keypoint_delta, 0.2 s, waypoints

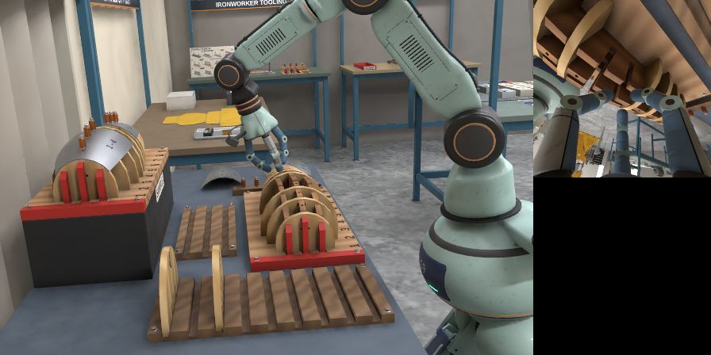R 5 350 1316, 36 93 10, -26 0 97, 29, tips 0 -23 147, 19 11 146, -20 12 146. Base. Camera 517, -1 28 96, 100 5 0

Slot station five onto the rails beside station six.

R485500433503500513481501514t500500500i500500500m500500500 B500500500
